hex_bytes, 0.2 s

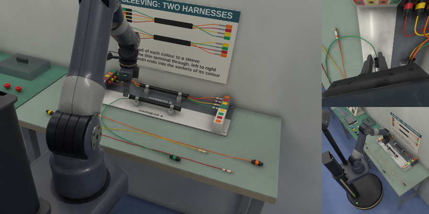R -106 632 1052, -5 100 1, 8 0 100, 18. Base. Camera 691, 3 55 83, 100 -6 0

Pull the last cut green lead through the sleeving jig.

7F77497208107D46CCD4F800800800
